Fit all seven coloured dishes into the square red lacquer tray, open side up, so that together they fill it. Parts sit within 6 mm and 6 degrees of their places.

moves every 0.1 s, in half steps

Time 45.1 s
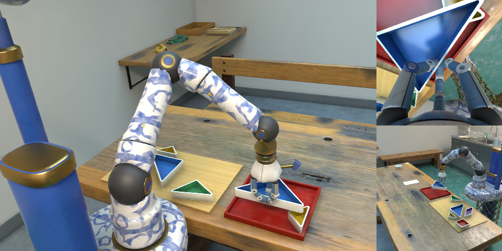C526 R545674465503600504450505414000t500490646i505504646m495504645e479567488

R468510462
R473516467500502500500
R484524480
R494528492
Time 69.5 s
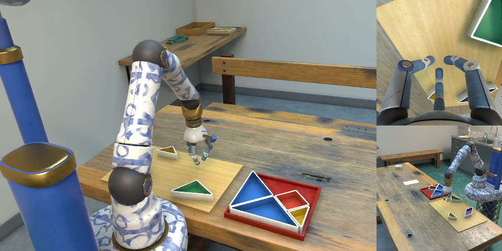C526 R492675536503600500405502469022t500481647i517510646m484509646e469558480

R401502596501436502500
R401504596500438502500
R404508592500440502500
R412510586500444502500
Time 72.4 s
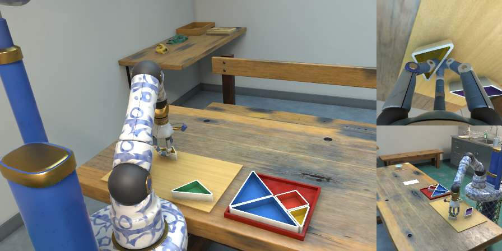C526 R460686568500600500450500414000t500492645i505505644m495505644e462576501

hold
hold
R502482499500502500500
R510464492500508500500
R534442477500528500500
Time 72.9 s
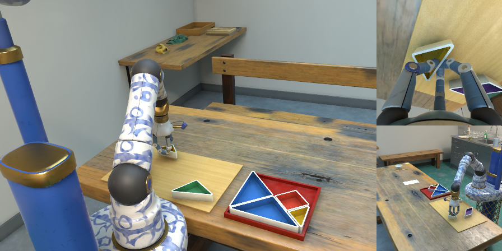C526 R460682567500600500448500415000t500492645i505506644m495506644e462574500

R561432459500552500500
R590444439500578500500
R610464425500594500500
R620482417498602500500
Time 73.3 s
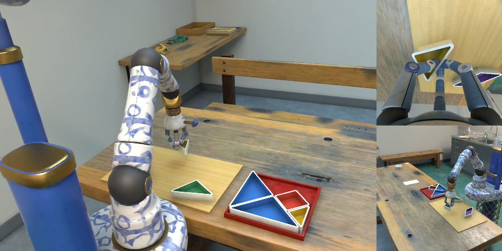C526 R477672556500600501413501451000t500492645i505506644m495506644e466563489

R623490416498606500500e517472463
R625496416498606500500e517480471
R624498418498606500500
R625498416498606500500
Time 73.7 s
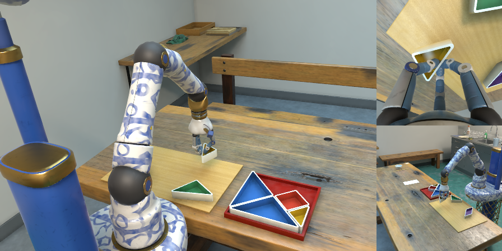C526 R502671539500600500403500524000t500492645i505506644m495506644e470559482

R623500416498604500500
R620502417498604500500
R620504417498604500500t500528479
R622506418498604500500
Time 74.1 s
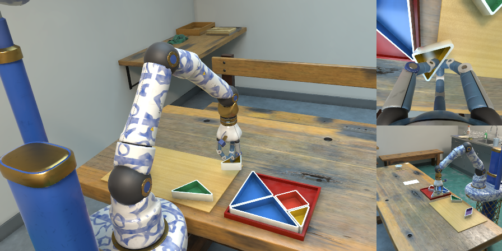C526 R527671521500600499447500585000t500492645i505506644m495506644e478560479

R622508418500602500500e544526506
R620510419500602500500
R613510422498598500500
R596508432498584500500
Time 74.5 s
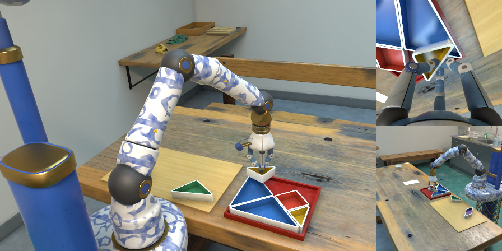C526 R549673506499600500509501600000t500492645i505505644m495505644e489566480

R576508448499566498500
R549504466500542498500
R525502483500520498500
R508500494500508498500
